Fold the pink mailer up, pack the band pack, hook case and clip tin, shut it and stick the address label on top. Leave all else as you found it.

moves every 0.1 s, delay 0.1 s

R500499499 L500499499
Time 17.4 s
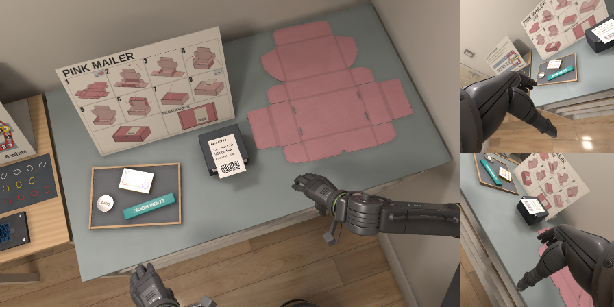C572 R556734298500600500434500575081t513490603i518589604m503590605r489590602l476588586e647695272 L470708246500600500566500425080t513510603i518411604m503410605r489410602l476412586e470662153

R500498499 L500498499
R500493499e499494501 L500494498e500495501
R500487498e499487501 L500487498e500488501
R500479498e499479501 L500480498e500480501
R500474498e499475500 L500474498e500476501
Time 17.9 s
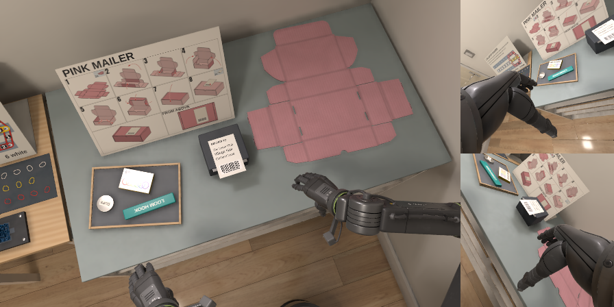C572 R556731298500600500434500575081t513490603i518589604m503590605r489590602l476588586e647691272 L470705246500600500566500425080t513510603i518411604m503410605r489410602l476412586e470659153

R500468499e499473500 L500468499e501474501
R500469499e499474501 L500469499e500475501
R500471499e499474501 L500471499e500475501
R500474499e499474501 L500474498e500475501
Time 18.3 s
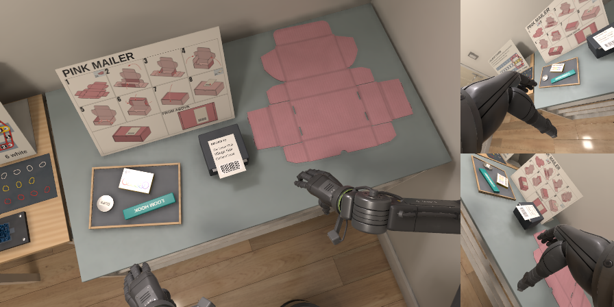C572 R556721298500600500434500575081t513490603i518589604m503590605r489590602l476588586e647682272 L470695246500600500566500425080t513510603i518411604m503410605r489410602l476412586e470650153

R500474499e499474500 L500474498e500475501
R500474499e499474500 L501475498e500475501
R500473498e499474500 L501474499e500475501
R500475498e499475501 L500475499e500476501
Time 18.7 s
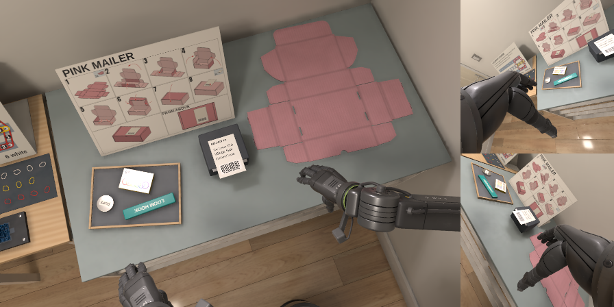C572 R556712298500600500434500575081t513490603i518589604m503590605r489590602l476588586e647673272 L470686246500600500566500425080t513510603i518411604m503410605r489410602l476412586e470641153

R500474498e499475501 L500474499e500476501
R500476499e499475501 L500476498e499476501
R500474499e499474500 L500474498e499475501
R501473499e499473500 L500473498e500474501
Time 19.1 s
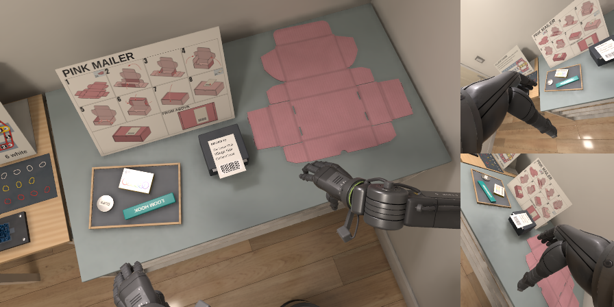C572 R556703298500600500434500575081t513490603i518589604m503590605r489590602l476588586e647664272 L470678246500600500566500425080t513510603i518411604m503410605r489410602l476412586e470632153

R501473498e499474500 L500474499e500475501
R500473498e499474501 L500474499e500475501
R500474499e499474501 L500474499e500475501
R500475499e499474501 L500475498e500475501
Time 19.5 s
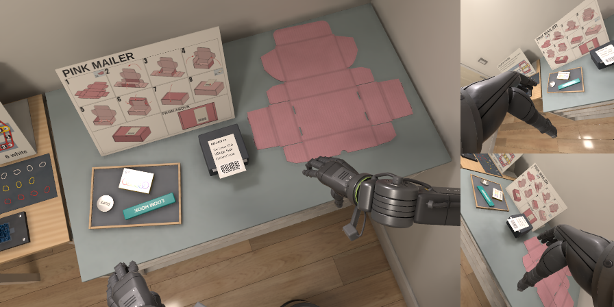C572 R556694298500600500434500575081t513490603i518589604m503590605r489590602l476588586e647656272 L470669246500600500566500425080t513510603i518411604m503410605r489410602l476412586e470623153

R500479499e499475501 L500479498e499476501
R500484498e499480501 L500485498e499481501
hold
hold
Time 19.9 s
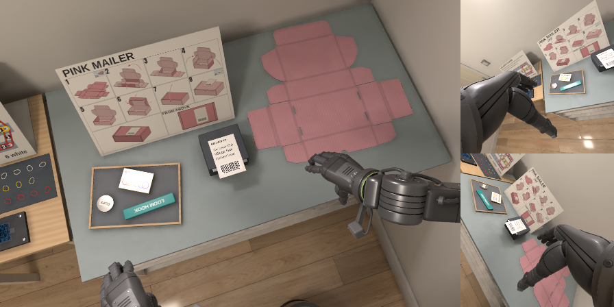C572 R556688298500600500434500575081t513490603i518589604m503590605r489590602l476588586e647648272 L470662246500600500566500425080t513510603i518411604m503410605r489410602l476412586e470616153

hold
L500498499
hold
hold
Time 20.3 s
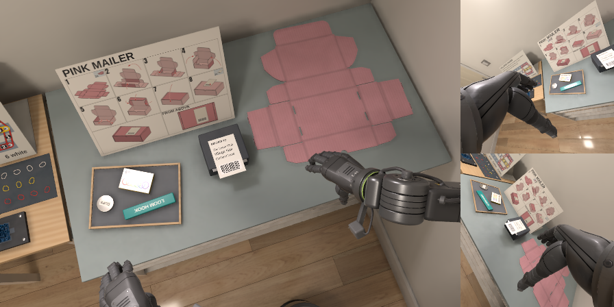C572 R556688298500600500434500575081t513490603i518589604m503590605r489590602l476588586e647648272 L470662246500600500566500425080t513510603i518411604m503410605r489410602l476412586e470616153

hold
R499498500501499500500
R495495502503497499500
R489491504506495499500e489499506
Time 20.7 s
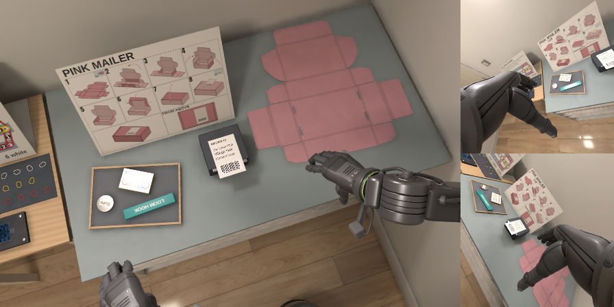C572 R556687298500600501433500574081t513490603i518589604m503590605r489590602l476588586e647648272 L470662246500600500566500425080t513510603i518411604m503410605r489410602l476412586e470616153

R481487507509492498500e482500510
R473483509511488499500e477502512
R466480510513485499500e472505514
R459478510515483500500e466511516
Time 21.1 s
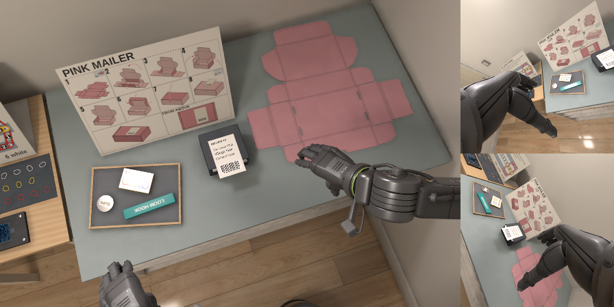C572 R548682302501599513424493565081t513490603i518589604m503590605r489590602l476588586e640648276 L470662246500600500566500425080t513510603i518411604m503410605r489410602l476412586e470616153

R453477509515482500500e462516517
R449478508515481502500e456524517
R448481508513481504500e455533515
R452486511511483506500e456543511 Le501500501
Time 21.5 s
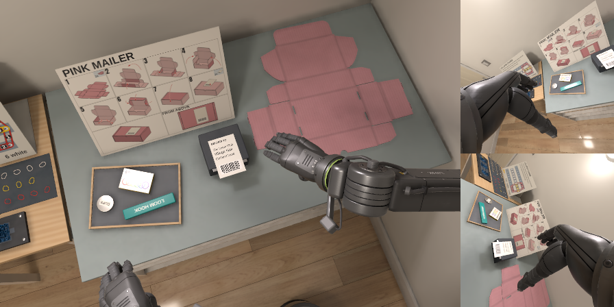C572 R530674306495596529412482544081t513490603i518589604m503590605r489590602l476588586e626655281 L470662246500600500566500425080t513510603i518411604m503410605r489410602l476412586e470615153

R459494516508486507500e456551506
R469504522505490508500e459559500
R480518529501494508500e464565493
R494535535498498507500e470570485
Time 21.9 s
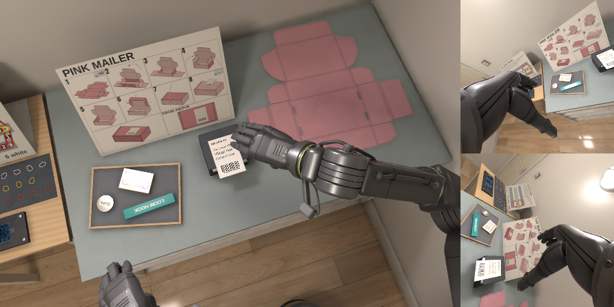C572 R517674313483593533409473530081t513490603i518589604m503590605r489590602l476588586e612674282 L470662246500600500566500425080t513510603i518411604m503410605r489410602l476412586e470615153

R508552540494502506500e477571478
R522569540492506503500e483570472
R533582537490508501500e489565468
R541590529488509498500e493559465
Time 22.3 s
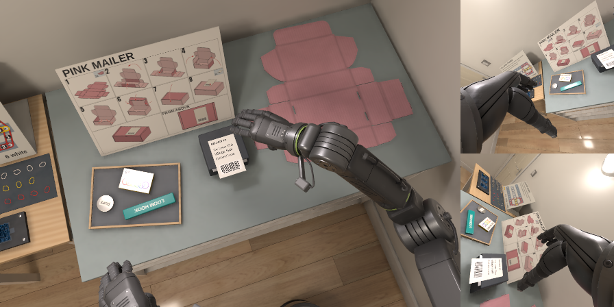C572 R522695326479595525411471536081t513490603i518589604m503590605r489590602l476588586e606698273 L470662246500600500566500425080t513510603i518411604m503410605r489410602l476412586e470615153

R545592520488509497500e497551465
R545588511488508495500e499542466
R542578504490507495500e501533470
R535562499491506495500e501524476
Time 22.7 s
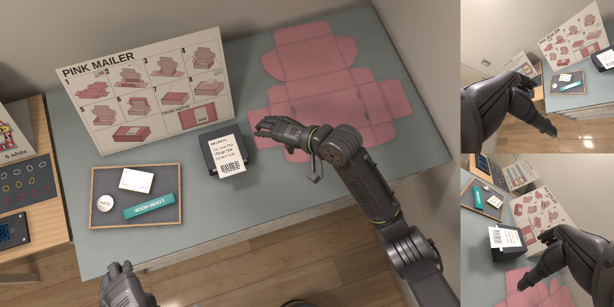C572 R537726332485598512414481547081t513490603i518589604m503590605r489590602l476588586e606713262 L470662246500600500566500425080t513510603i518411604m503410605r489410602l476412586e470615153

R525543497494504497500e501516484
R514523497497503498500e500508491
Re499503497
hold
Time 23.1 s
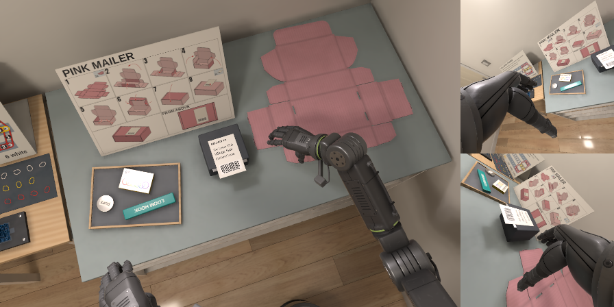C572 R544737331488599507416486552081t513490603i518589604m503590605r489590602l476588586e607718257 L470662246500600500566500425080t513510603i518411604m503410605r489410602l476412586e470615153

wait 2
R501499499
hold
L501500499
L503504503500503501500e497507507
L507512510498507502500e495513515
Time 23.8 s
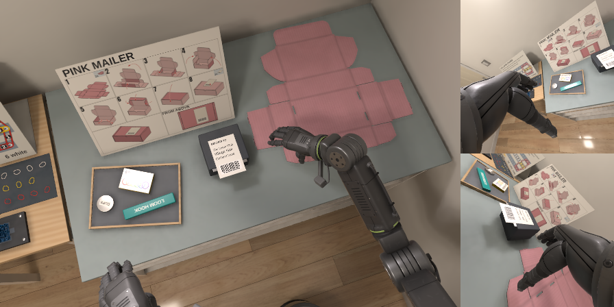C572 R544737331488599507416486552081t513490603i518589604m503590605r489590602l476588586e607718257 L470662246500600500566500425080t513510603i518411604m503410605r489410602l476412586e470616154

L512521519497511504500e494521524
L519531527496516505500e494529533
L526540534496520506500e494540540
L533548539497524505500e495550544
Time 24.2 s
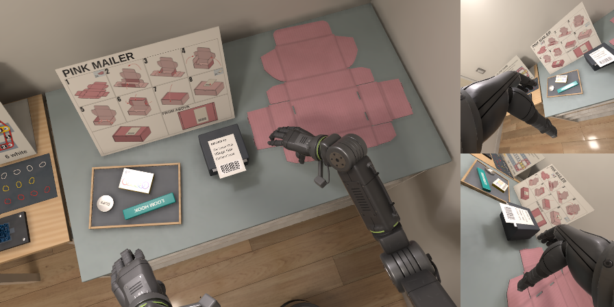C572 R544737331488599508416486552081t513490603i518589604m503590605r489590602l476588586e607718257 L474669253495600496555499416080t513510603i518411604m503410605r489410602l476412586e468624164

L540555541498526504500e498562547
L546560541499527503500e502571545
L550564538501526501500e508583544
Re499499501 L552566534502524499500e514588537
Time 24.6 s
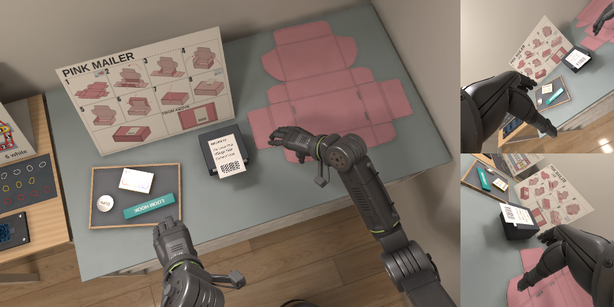C572 R544737331488599507416486552081t513490603i518589604m503590605r489590602l476588586e607718257 L487688268489599495527498404080t513510603i518411604m503410605r489410602l476412586e468647180

L551566528503521497500e521593529
L547564522504518496500e527591521
L542562516504514495500e532587512
L537559510503510494500e535580505
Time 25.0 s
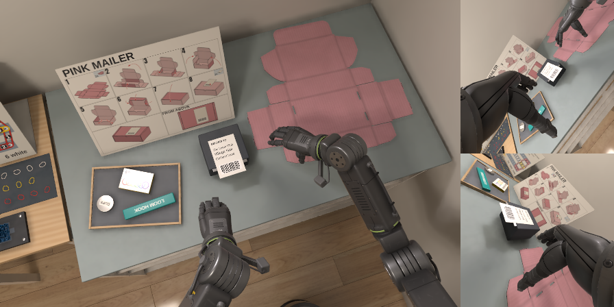C572 R544737331488599507416486552081t513490603i518589604m503590605r489590602l476588586e607718257 L504711279491600499502499400080t513510603i518411604m503410605r489410602l476412586e476677188

L531555504501506494500e536570499
L525550499500504495500e535559496
L518542497500502496500e530546494
L513532496500501498500e524534494
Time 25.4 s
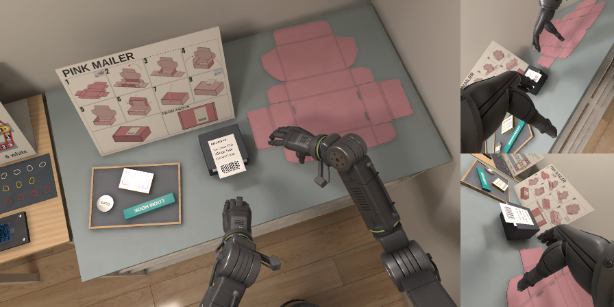C572 R544737331488599507416486552081t513490603i518589604m503590605r489590602l476588586e607718257 L515729281498600500494500400080t513510603i518411604m503410605r489410602l476412586e488699188

L508520496e516521496
L504510496500500499500e509511498
hold
hold
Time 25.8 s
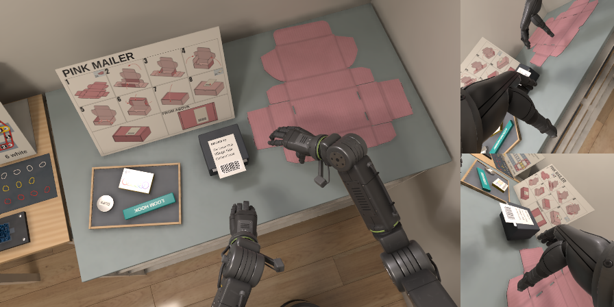C572 R544737331488599507416486552081t513490603i518589604m503590605r489590602l476588586e607718257 L518736280500600500494500400080t513510603i518411604m503410605r489410602l476412586e492704186

hold
L500499499
hold
B502499498
B508495492
B517488484
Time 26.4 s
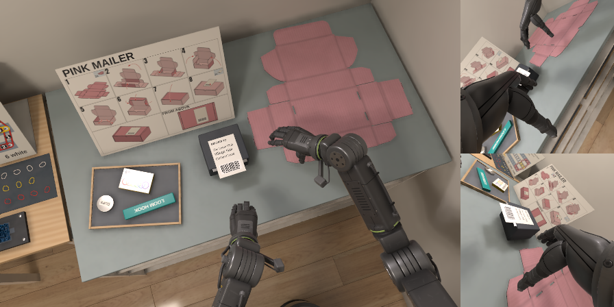C572 R544737332488599508416486552081t513490603i518589604m503590605r489590602l476588586e608718258 L518736281500600500494500400080t513510603i518411604m503410605r489410602l476412586e492704189

B527481475
B536474466
B542469459
B547465454
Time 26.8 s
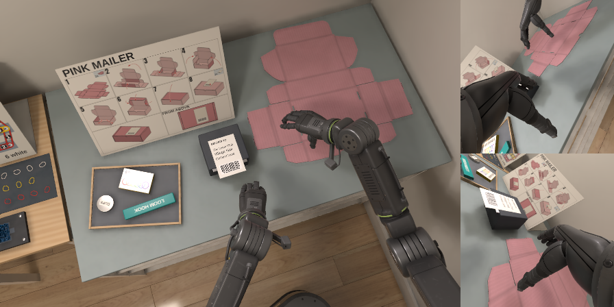C572 R557737349489599509420486559081t513490603i518589604m503590605r489590602l476588586e615718273 L526737301501600500486500401080t513510603i518411604m503410605r489410602l476412586e494704214

B551463450
B552461449
B552461449
B549463452
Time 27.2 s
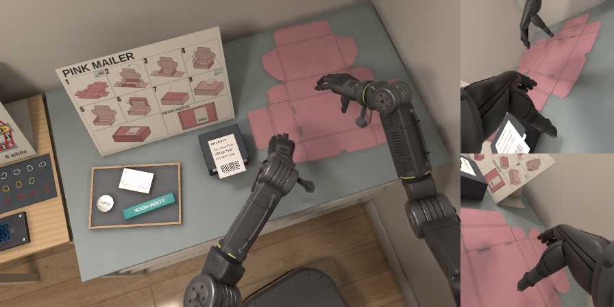C572 R584737378490599510430486570081t513490603i518589604m503590605r489590602l476588586e630718293 L546737334500600500471500404080t513510603i518411604m503410605r489410602l476412586e502704253

B545467456
B539471462
B532477468
B524484477
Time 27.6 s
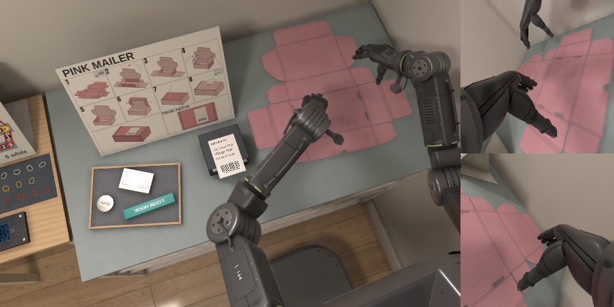C572 R610738398491599511439486578081t513490603i518589604m503590605r489590602l476588586e644718307 L567737359500600500460500408080t513510603i518411604m503410605r489410602l476412586e511704282

B514491487
hold
hold
hold
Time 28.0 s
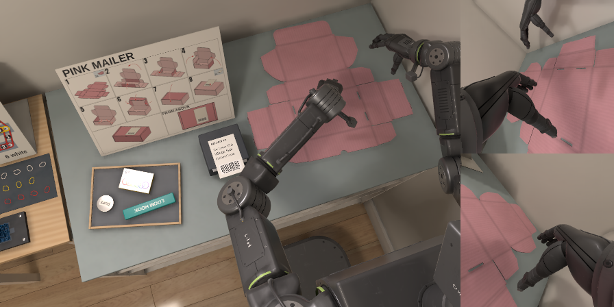C572 R617737403492599511442486580081t513490603i518589604m503590605r489590602l476588586e647718310 L573737366500600500457500410080t513510603i518411604m503410605r489410602l476412586e513704288

hold
hold
hold
hold
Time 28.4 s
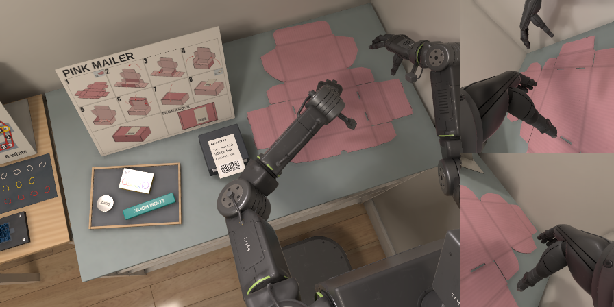C572 R617737403492599511442486580081t513490603i518589604m503590605r489590602l476588586e647718310 L573737366500600500457500410080t513510603i518411604m503410605r489410602l476412586e514704288

hold
hold
hold
hold
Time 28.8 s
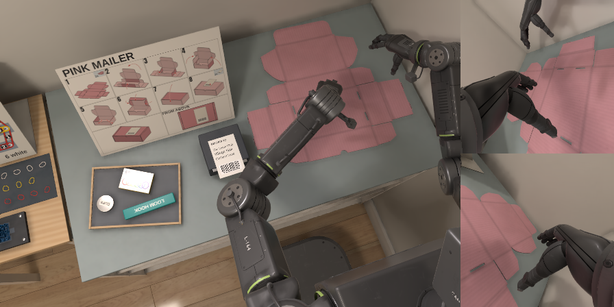C572 R616737403492599511442486580081t513490603i518589604m503590605r489590602l476588586e647718310 L573737365500600500457500410080t513510603i518411604m503410605r489410602l476412586e514704288

hold
Ri499500500m500489500r500496501
Ri497500500m500467492r500476499l501487505
Ri496500500m501452473r501449481l504461502
Ri496500500m502459461r502449459l506446482
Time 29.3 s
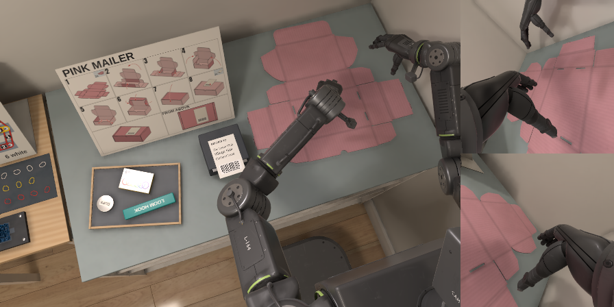C572 R616737403492599511442486580076t513490603i516589604m503568602r489576603l477581589e647718310 L573737365500600500457500410080t513510603i518411604m503410605r489410602l476412586e514704288

Rm502479465r503469456l505459462
Rm501494481l503482463
Rm500499493r500500489
Rr500501497l500500495
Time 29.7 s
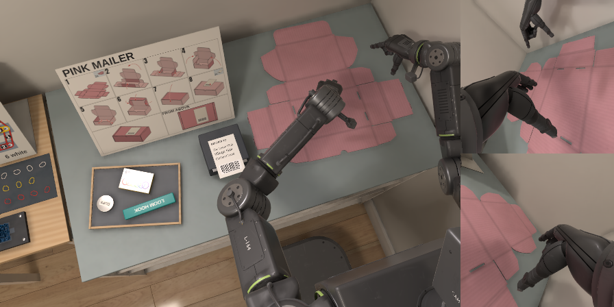C572 R616737403492599511442486580060t513489603i513588604m505537564r492533558l482532554e647718310 L573737365500600500457500410080t513510603i518411604m503410605r489410602l476412586e514704288

R500500499t500504501i500495501r500500498l500500498 L499500499t500496501i500504501m500504500r500505500l500503502
R500503500t500508500i500490497 L499503500i500505501m500505500
R501507502t500511496i500488492 L499507502i500505501m500505500r500505500l500503502
R502511505t500513490i500491489 L500512504t500493500i500506500m500505500r500505500l500504502
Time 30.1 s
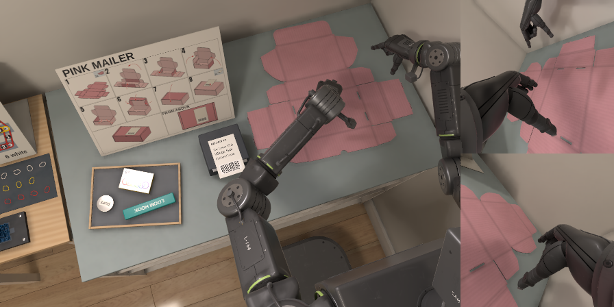C572 R617738403492599511442486580050t513495604i513579606m505537562r492534555l482532551e647718310 L573737366500600500457500410079t513507604i518415605m503414605r490414602l476415587e514704288

R503514507t500513487i500491488 L500515506i500505500m500505500r500505500l500504502
R503516507t500510490i500497494 L500517506i500504500m500505500r500505500
R503517507t500504495i500496496 L500517506t500495500i500505500m500505500r500505500l500502501
R503516507t500503498i500498499 L500517506t500494500m500505500r500505500l500503501
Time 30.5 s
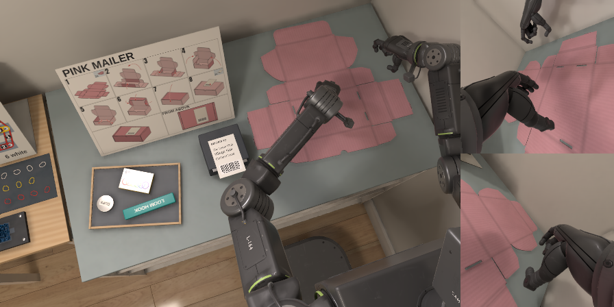C572 R618743406491599511442486580030t513510592i513569592m505537562r492533555l482532551e646717311 L573743368500600500457500410067t513501604i518421605m503420605r490420602l476419589e516705288

R503516507t500504499i501495498m500500499l500500499 L500516506t500493500i500504500m500505500r500505500l500503501
R503516507t500501500i500499500m501500500 L499517506t500494500i500504500m500505500r500505500l500503501e506495505
R503517507 L499517506t500494500i500504500m500505500r500505500l500505502e504492507
R503517507t500499500 L499517507t500495500i500505500m500505500r500505500l500509501e503489509
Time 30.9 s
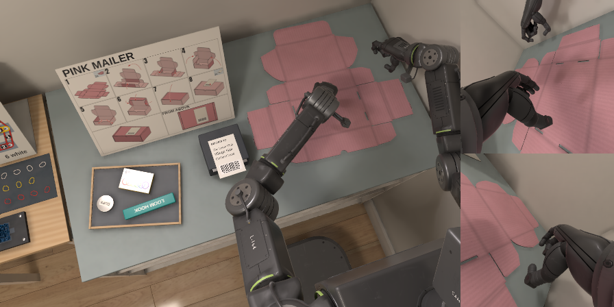C572 R619750409491599511442486580026t513513591i513566591m505537562r492533555l482532550e645716313 L573749371500600500457500410054t513493604i518427605m503426605r490426602l476422590e518704289

R503515507 L500516506t500495500i500505500m500505500r500505500e505490508
R503513505m499500500 L500513505t500495500i500505500m500505500r500505500e506491507
R502509504 L499509503i500505500m500505500r500505500l500504500e505493505
R501506502 L499506502t500496500i500505500m500505500r500505500l500506500e504494505
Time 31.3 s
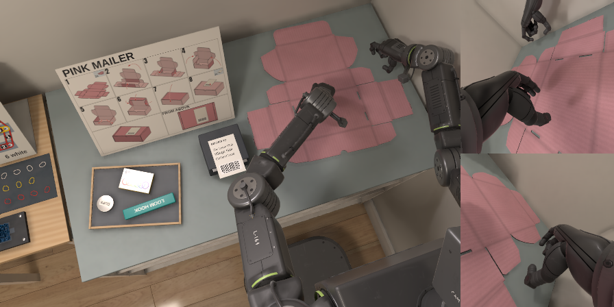C572 R620755412491599511442486580027t513512591i513567592m505537562r492533555l482532550e643714315 L573755373500600500457500410043t513488604i517432605m504432605r490432602l477431591e520701291

R500503501 L499503501t500497500i500505500m500505500r500505500l500506500e503495504
Lt500496500i500505500m500505500r500505500l500505500
Li500505500m500505500r500505500l500506500
Lt500496500i500505500m500505500r500505500l500506500
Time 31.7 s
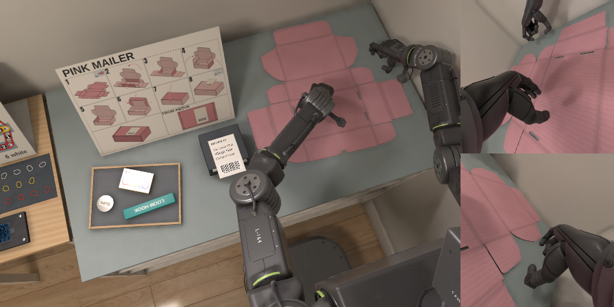C572 R620757412492599511442486580027t513512591i513567592m505536562r492533555l482532550e643713316 L573756374500600500457500410033t513484604i517438605m504438605r490438602l477438592e520700292

Lt500496500i500505500m500505500r500505500l500505500
Lt500496500i500506500m500505500r500505500l500505500
Lt500496500i500506500m500505500r500505500l500505500
Lt500496500i500506500m500505500r500505500l500505500
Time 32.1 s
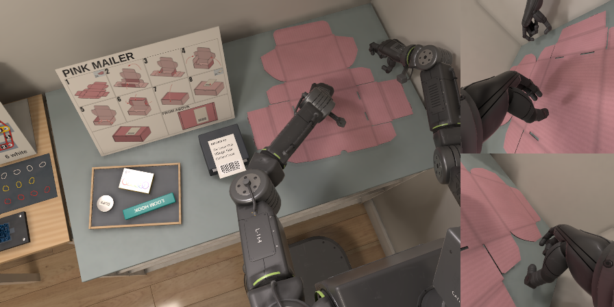C572 R620757412492599511442486580027t513512591i513567592m505536562r492533555l482532550e643713316 L573756374500600500457500410022t513479604i517445606m504444605r490444602l477444592e520700292

R499498497 L499499497t500496500i500506500m500505500r500505500l500505500
Lt500496500i500506500m500505500r500505500l500505500
Lt500496500i500506500m500505500r500505500l500505500
L499499498t500495500i500506500m500505500r500505500l500505500
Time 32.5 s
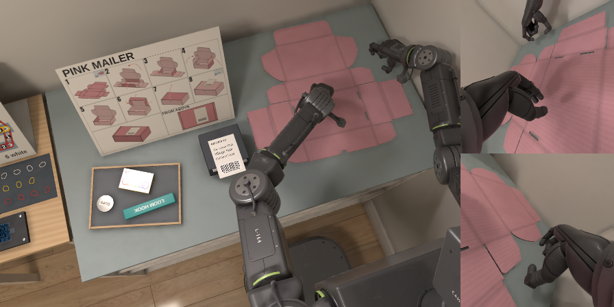C572 R620756412492599511442486580027t513512591i513567592m505536562r492533555l482532550e643714316 L573756374500600500457500410011t513475604i517452606m504450605r490450602l476451592e519700292

Lt499495500i500506500m500505500r500505500l501505500
Lt499495500m500505500r500505500
Lt500495500m500505500r500504500
R499501498 L499501498t500495500
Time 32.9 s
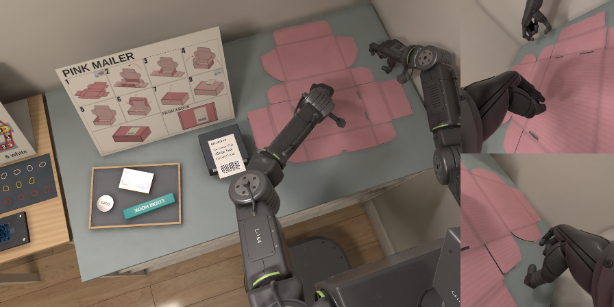C572 R620757412492599511442486580027t513512591i513567592m505536562r492533555l482532550e643714316 L573756374500600500457500410000t512470605i517459605m504456606r490456602l477456592e519700292

R498504498 L499506498t500495500e503498502
R497513498 L499515498t500496499i500501500m500501499e505497504
R496522498 L500524499t501494498i500502499m500501499e510498503
R495523498 L500524499t501495498i500502499e512499503
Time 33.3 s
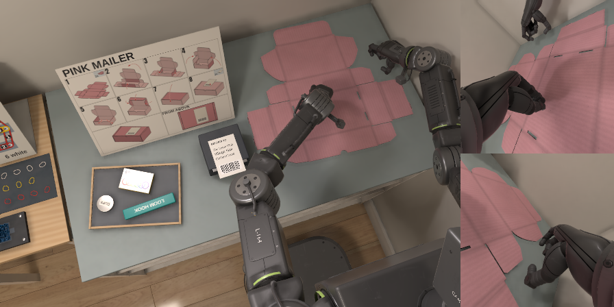C572 R620759412491599511442486580027t513512591i513567592m505536562r492533555l482532550e642714316 L573759373500600500457500410000t512467605i518458605m504459605r490458602l477456592e520700293

R496517498 L500519499t501495498e511499502
R497510498 L499512498
R497508497 L498511498t501492497i499504498m500502499
R498507499 L499513498t503479491i499512495m500505497
